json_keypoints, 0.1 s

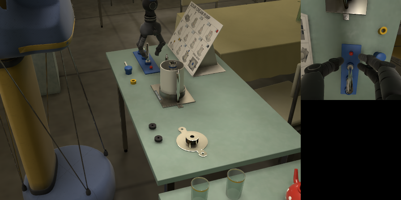R 543 95 104, -1 0 -100, -99 -14 1, 40, tips 0 -32 176, 15 30 178, -15 31 178. Base. Camera 336 -1520 876, 10 83 -55, 99 -14 -3
{"arm": {"points": [543.6, 94.8, 223.9, 572.1, 98.6, 103.7, 513.1, 90.5, 104.2], "thumb": [0.0, -31.7, 176.4], "index": [15.2, 30.2, 177.7], "middle": [-15.2, 30.5, 178.2]}, "base": [0.0, 0.0, 0.000]}

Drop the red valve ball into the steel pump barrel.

{"arm": {"points": [542.6, 93.4, 193.9, 571.8, 98.0, 73.8, 512.7, 89.9, 74.0], "thumb": [0.0, -31.7, 176.3], "index": [15.2, 30.3, 177.6], "middle": [-15.2, 30.7, 178.2]}, "base": [0.0, 0.2, 0.000]}
